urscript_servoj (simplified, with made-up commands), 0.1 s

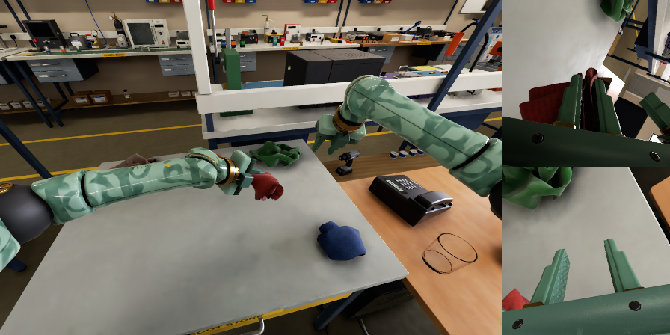R joints 87 41 -65 84 97 -100 79, 653 -248 982, 41 8 -91, -13 -98 -14, 40. L joints 86 25 -89 93 63 -38 127, 601 -48 927, 48 -67 -57, 32 -47 82, 11. Torso joints 272. Base. Head -3 40. Camera 180 -4 1316, 76 -4 -65, -5 -100 0
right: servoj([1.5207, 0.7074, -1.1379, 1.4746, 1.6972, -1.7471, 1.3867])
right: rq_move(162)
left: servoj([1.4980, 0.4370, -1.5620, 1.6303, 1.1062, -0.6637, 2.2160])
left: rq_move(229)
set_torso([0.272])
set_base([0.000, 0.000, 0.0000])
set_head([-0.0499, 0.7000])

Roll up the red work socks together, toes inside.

right: servoj([1.5214, 0.7042, -1.1388, 1.4714, 1.6965, -1.7478, 1.3870])
left: servoj([1.4986, 0.4384, -1.5632, 1.6287, 1.1096, -0.6605, 2.2112])
left: rq_move(237)
set_base([0.002, -0.008, 0.0015])
